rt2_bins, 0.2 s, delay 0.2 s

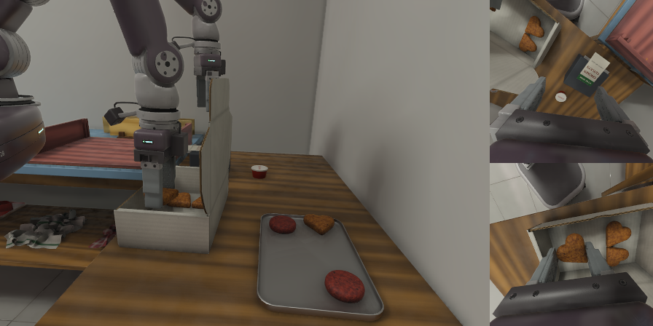R 355 -68 77, -3 1 -100, 43 90 0, 54. L 498 168 211, 0 0 -100, 0 100 0, 94. Base. Camera 326 -541 284, 36 88 -30, 93 -36 4

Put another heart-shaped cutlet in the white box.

0 128 128 113 128 128 128 111 128 128 128 128 128 128 0 128 128 128
